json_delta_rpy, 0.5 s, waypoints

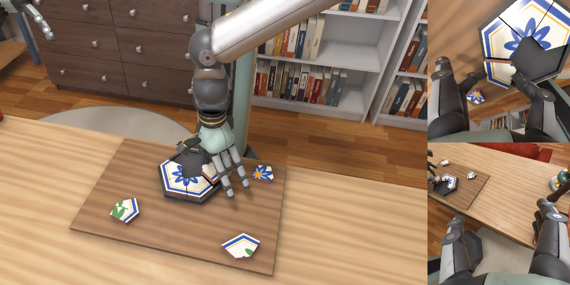R 460 -330 270, 61 46 -64, 60 -80 0, 126, tips 0 -75 145, 23 74 147, 0 74 147, -23 74 147. L 503 213 62, 3 5 -100, -51 -86 -6, 44, tips 0 34 145, 23 -88 140, 0 -28 146, -23 -88 140. Base. Camera 1019 418 693, -66 -27 -70, -37 93 0

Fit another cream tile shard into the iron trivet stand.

{"right": {"position": {"x": 0.0, "y": -0.1, "z": 0.1}, "index": {"index_x": 0.0, "index_y": -0.1, "index_z": 0.0}, "middle": {"middle_x": 0.0, "middle_y": -0.1, "middle_z": 0.0}, "ring": {"ring_x": 0.0, "ring_y": -0.1, "ring_z": 0.0}}, "left": {"position": {"x": -0.2, "y": 0.2, "z": -6.2}, "rotation": {"roll": -0.7, "pitch": 0.3, "yaw": 0.6}, "grip": 0.23, "thumb": {"thumb_x": 0.0, "thumb_y": -13.8, "thumb_z": -3.0}, "index": {"index_x": 0.0, "index_y": -0.8, "index_z": -0.6}, "middle": {"middle_x": 0.0, "middle_y": 19.7, "middle_z": -5.7}, "ring": {"ring_x": 0.0, "ring_y": -0.8, "ring_z": -0.6}}}
